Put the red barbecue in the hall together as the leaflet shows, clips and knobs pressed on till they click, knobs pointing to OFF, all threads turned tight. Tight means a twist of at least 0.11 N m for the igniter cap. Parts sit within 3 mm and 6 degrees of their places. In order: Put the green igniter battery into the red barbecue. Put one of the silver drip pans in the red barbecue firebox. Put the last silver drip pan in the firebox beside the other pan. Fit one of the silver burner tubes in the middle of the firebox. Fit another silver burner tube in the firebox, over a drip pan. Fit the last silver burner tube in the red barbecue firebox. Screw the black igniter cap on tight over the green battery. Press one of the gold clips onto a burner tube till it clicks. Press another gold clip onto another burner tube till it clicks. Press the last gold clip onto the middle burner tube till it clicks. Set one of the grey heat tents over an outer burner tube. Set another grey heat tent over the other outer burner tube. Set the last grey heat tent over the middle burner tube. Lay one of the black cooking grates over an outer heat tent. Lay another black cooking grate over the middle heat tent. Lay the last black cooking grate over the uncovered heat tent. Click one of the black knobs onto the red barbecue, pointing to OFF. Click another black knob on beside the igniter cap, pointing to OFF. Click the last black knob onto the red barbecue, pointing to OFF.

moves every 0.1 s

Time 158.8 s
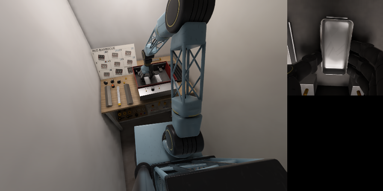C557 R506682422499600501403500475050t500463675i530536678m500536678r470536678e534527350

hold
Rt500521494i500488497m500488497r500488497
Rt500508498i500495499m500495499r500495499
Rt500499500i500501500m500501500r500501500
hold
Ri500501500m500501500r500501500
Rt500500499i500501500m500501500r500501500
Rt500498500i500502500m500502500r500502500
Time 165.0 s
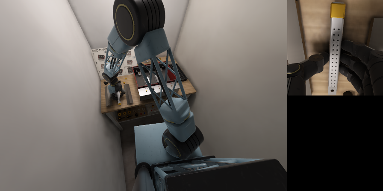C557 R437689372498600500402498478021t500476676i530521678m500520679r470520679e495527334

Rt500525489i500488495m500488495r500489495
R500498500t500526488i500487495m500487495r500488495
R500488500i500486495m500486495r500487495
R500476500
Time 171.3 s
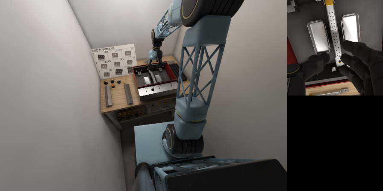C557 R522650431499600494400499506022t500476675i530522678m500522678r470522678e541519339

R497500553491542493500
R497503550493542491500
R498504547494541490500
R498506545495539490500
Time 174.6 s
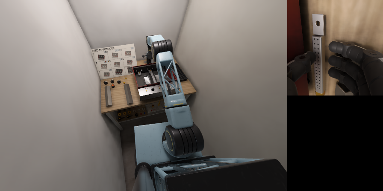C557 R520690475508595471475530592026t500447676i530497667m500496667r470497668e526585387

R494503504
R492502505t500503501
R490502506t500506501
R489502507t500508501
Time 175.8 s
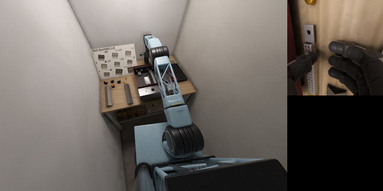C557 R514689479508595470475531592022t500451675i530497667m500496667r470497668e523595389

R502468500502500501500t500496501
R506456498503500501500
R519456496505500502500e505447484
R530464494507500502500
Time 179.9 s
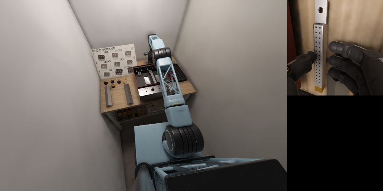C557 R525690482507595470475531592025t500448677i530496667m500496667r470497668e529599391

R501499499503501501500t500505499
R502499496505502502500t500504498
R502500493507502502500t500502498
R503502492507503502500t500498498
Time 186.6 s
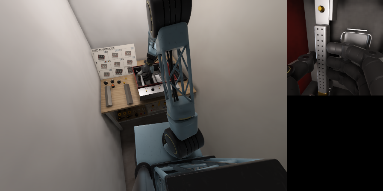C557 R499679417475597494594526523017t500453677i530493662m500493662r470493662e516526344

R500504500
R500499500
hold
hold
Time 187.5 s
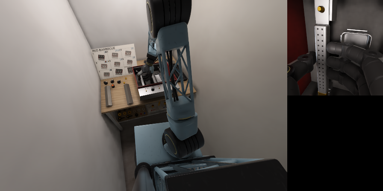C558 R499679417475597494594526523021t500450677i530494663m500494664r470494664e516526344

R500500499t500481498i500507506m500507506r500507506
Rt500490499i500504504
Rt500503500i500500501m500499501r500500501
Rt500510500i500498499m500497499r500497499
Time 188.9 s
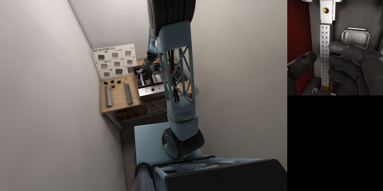C558 R499671417475597494594526523024t500449676i530496667m500496667r470496667e517522340

R509455525
R516465543
R521482557
R523494562499503499500
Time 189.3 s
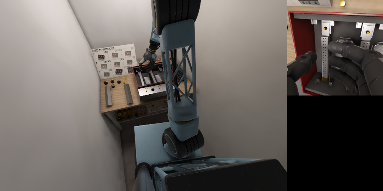C558 R505656432475597494594526523024t500449676i530496667m500496667r470496667e519523341

R524500564498515497500
R523501564498528495500
R522501560498537494500
R520501556499541494500
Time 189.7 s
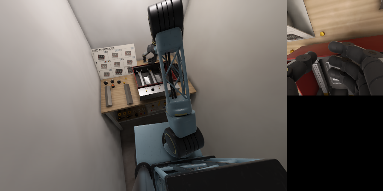C557 R514656457479598497597520490024t500449676i530496667m500496667r470496667e517537356

R519502552500543494500
R518503550500544495500
R517506549501544496500
R517511550502543497500
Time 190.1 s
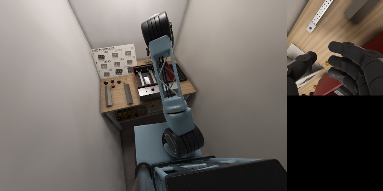C557 R522657478487599506575513435024t500449676i530496667m500496667r470496667e512551367

R517521549503540498500
R518533549504537499500
R515544540504529500500e499551526
R509551526503519500500e498543519
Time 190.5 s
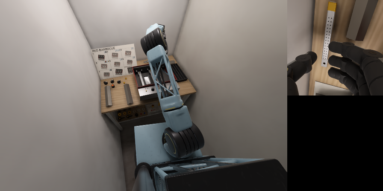C558 R529668497494599513534514407024t500449676i530496667m500496667r470496667e512571378

R504547512503510500500
R502536504
R501521500
hold
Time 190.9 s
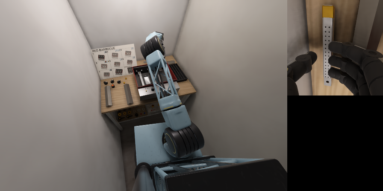C558 R530684501495599515526516405024t500449676i530496667m500496667r470496667e512580382

hold
hold
Ri500502502m500502502r500502502
hold
R500500500
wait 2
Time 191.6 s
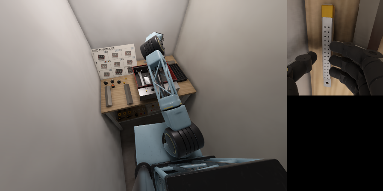C558 R530684500495599516526517405026t500449676i530498669m500498669r470498669e512580382

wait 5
R500506500
R500512500
R500516500
R500515500500501499500
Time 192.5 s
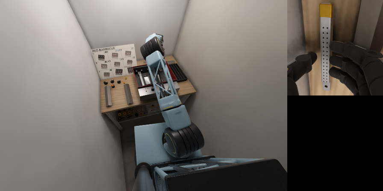C558 R530688501495599516526517405026t500449676i530498669m500498669r470498669e512582382

R500512500
R500509500500500500500
hold
hold
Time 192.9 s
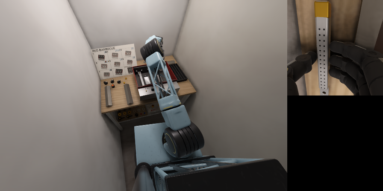C558 R530692501496599516525516405026t500449676i530498669m500498669r470498669e511584383

hold
Rt500512500i500495495m500494495r500494495
Rt500516500
Ri500495495m500495495r500495495
Rt500521497i500493494m500494494r500494494
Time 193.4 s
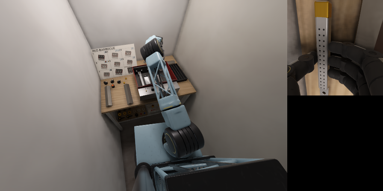C558 R530692501496599516525517405018t500454677i530495666m500495666r470495666e511584383

Rt500525495i500491493m500492493r500492493
Ri500488491m500489491r500489491
hold
Rm500488491
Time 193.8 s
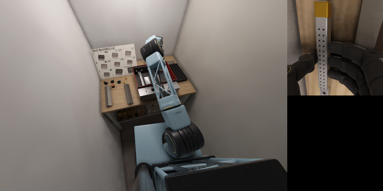C558 R530692501496599516525517405017t500454677i530495665m500495664r470495664e511584383

Rr500489491
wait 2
R500489500
R500477500
R500459500
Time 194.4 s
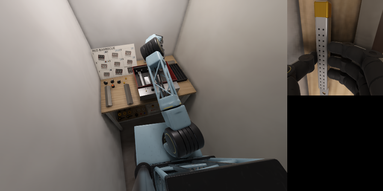C558 R530688500496599516525517405017t500454677i530495665m500495664r470495664e511582382

R500448499500499499500
R500438497500492498500
R501437492500483497500
R505445483500471495500e501463482
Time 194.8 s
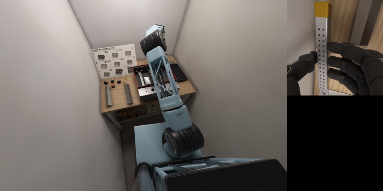C558 R530664499496599516537516408017t500454677i530495665m500495664r470495663e512569377

R506458474499463493500
R505472471499458492500
R506482472499457492500
R506489473499456492500
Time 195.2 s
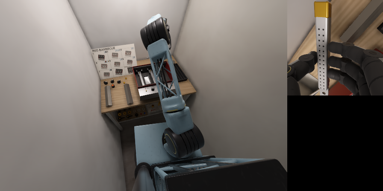C557 R532651488498599515581510443017t500454677i530495665m500495664r470495663e512554369

R505492474498456492500
R505494474498456492500
R506496475498455492500
R505498477498455493500
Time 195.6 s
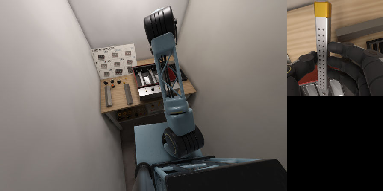C558 R535649478501599513600498503017t500454677i530495665m500495664r470495663e516543361

R504498477497455493500
R505499478497455493500
R504499478497455493500
R505499478497456494500
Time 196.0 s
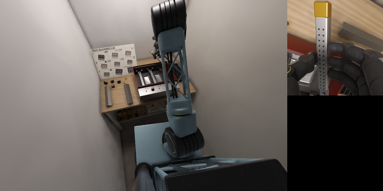C558 R537649469504599511577489563017t500454677i530495665m500495664r470495663e521534355

R504499478496456494500
R505499478495455494500
R504499478495455494500
R505500478495456494500
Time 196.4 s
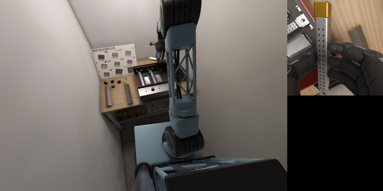C558 R538649459507599509523489597017t500454677i530495665m500495664r470495663e528528350

R504499478495456495500
R505499477494455495500
R505499477494455495500e512488487
R505499477494455495500
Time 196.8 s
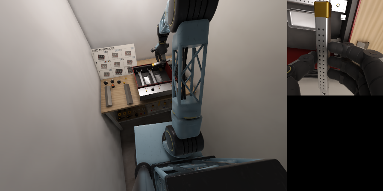C558 R540649451509599508466496594017t500454677i530495665m500495664r470495663e533523344

R504499476494456495500
R506499474493456495500
R506499473493455496500
R506499472492455496500
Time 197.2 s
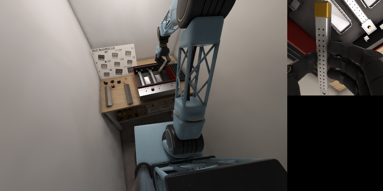C558 R542649440512599507413507548017t500454677i530495665m500495664r470495663e539518338

R506500470492456496500
R506508467492457496500
R507518466493459496500
R506534475494472497500
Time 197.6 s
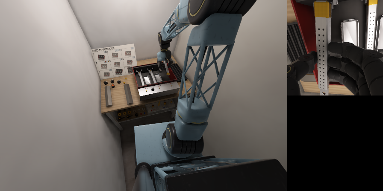C557 R545652427515599505402515487017t500454677i530495665m500495664r470495663e545514332

R502546489497488499500
R500546499
R500535500
R500518499
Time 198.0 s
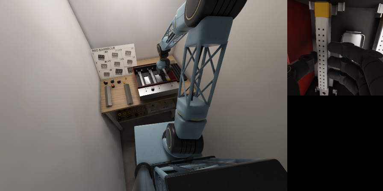C558 R546669424515599504404516476017t500454677i530495665m500495664r470495663e545519340

hold
hold
hold
hold
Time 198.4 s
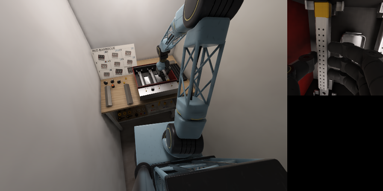C557 R546671424515599504404516476017t500454677i530495665m500495664r470495663e545520341

hold
R500500500500500499500
R500500500501500497500
R499501500501500495500
R498500499501500494500
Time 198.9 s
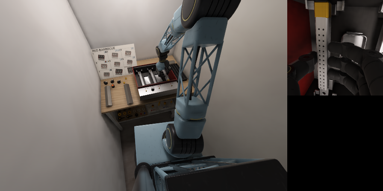C558 R546671424518598505405519477017t500454677i530495665m500495664r470495663e543520341

R499501499501500494500
R500503500
R500505500
R500506500
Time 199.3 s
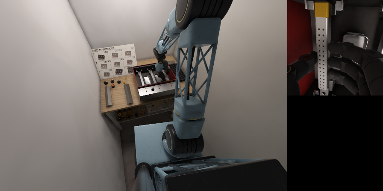C558 R546673424523597506406524477017t500454677i530495665m500495664r470495663e539521342

R500506499
R500506499
R501505500
R500505500
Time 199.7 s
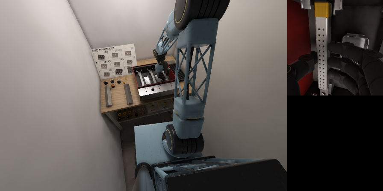C558 R546675424523597506406524477017t500454677i530495665m500495664r470495663e538522344

R500505500
R500506500
R500505500
R500505500
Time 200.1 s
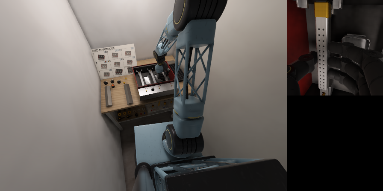C558 R546678424523597506406524477017t500454677i530495665m500495664r470495663e538523345

R500505499
R500505499
R500499500
R500499500
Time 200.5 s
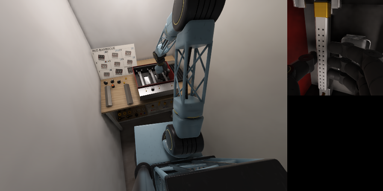C557 R546679424524597506406524477017t500454677i530495664m500494664r470494663e538524346

hold
hold
hold
hold
Rt500519497i500502502m500502502r500501502
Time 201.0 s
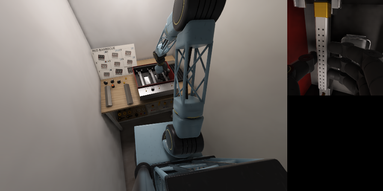C558 R546679424523597506406524477017t500454677i530495664m500495664r470494663e538523346

Rt500489499i500506505m500505505r500505505
Rt500483499i500507505m500506505r500506505
Rt500479498i500506505m500506505r500506505
Rt500491499i500501501m500502502r500502502
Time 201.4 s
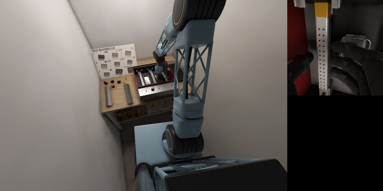C558 R546679424524597506406524477039t500439676i530502670m500501670r470501669e538523346

Rt500505500i500498500m500498500r500499501
Rt500512500i500496498r500497499
Rt500511500i500497499
Rt500507500
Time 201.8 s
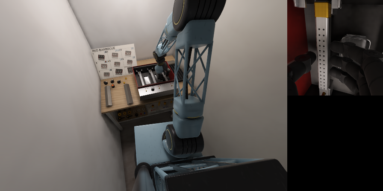C558 R546679424524597506406524477027t500448676i530498669m500499669r470499669e538523346

Rt500504500r500499500
hold
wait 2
R500492500
R500482500500499500500
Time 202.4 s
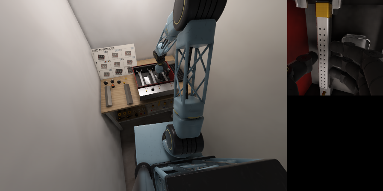C558 R546677424524597506406524477024t500451676i530498669m500499669r470498669e538523345

R498467499500498500500
R494457499499497500500
R481452497498493501500
R466454495497489501500
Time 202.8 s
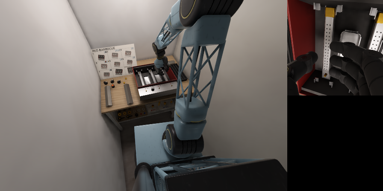C558 R540660423522597506408523469024t500451676i530498669m500498669r470498669e540516335

R452464493495483501500
R443477492494479501500
R439490491493475502500
R437496490493472502500
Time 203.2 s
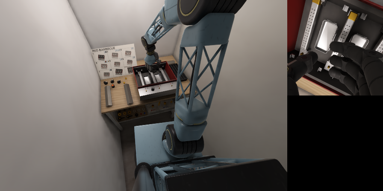C557 R517651419519598505422518441024t500451676i530498669m500498669r470498669e537513330

R437499490494470502500
R437500490494469503500
R438500490494467503500
R438500490494466503500
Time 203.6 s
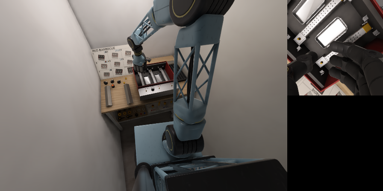C557 R491651415514599504456510411024t500451676i530498669m500498669r470498669e533515332

R437501490494466503500
R437500490495466504500
R438501490495466504500
R437501490496466504500
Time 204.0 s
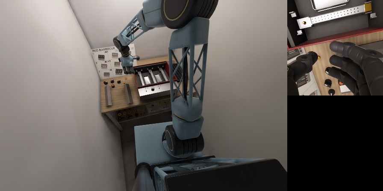C557 R465651411509600503504502400024t500451676i530498669m500498669r470498669e529519339

R437504490497468504500
R438507490497469504500
R440512490498472504500
R441519491499474504500e474524520
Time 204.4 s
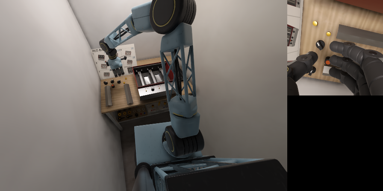C558 R439654407503600501545500411024t500451676i530498669m500498669r470498669e522527347

R445528491499478503500
R451536491499482503500
R463544494500487502500
R476547496500491502500
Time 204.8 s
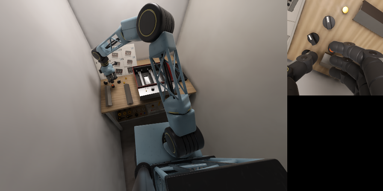C558 R421670404501600500566500424024t500451676i530498669m500498669r470498669e510540356

R488540498501494502500
R496530499501497502500
R500516499
hold
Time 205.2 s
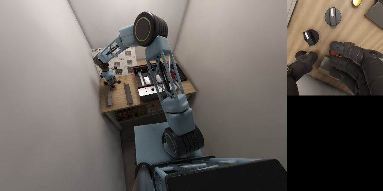C558 R418680403499600501569501427024t500451676i530498669m500498669r470498669e506547361

R501500500500500500500
hold
hold
Rt500513500i500510506m500510506r500507505
Rt500519500i500514507m500514507r500514507
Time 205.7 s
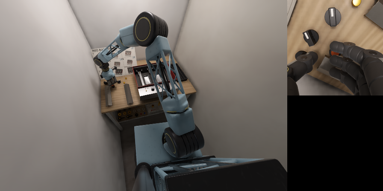C558 R419680403499600501569501427024t500453676i530500670m500500670r470499670e506547361

Ri500513506m500513506r500513506
Ri500511503m500511503r500512504
Ri500510502m500510502r500511503
Ri500510502m500510502r500510502
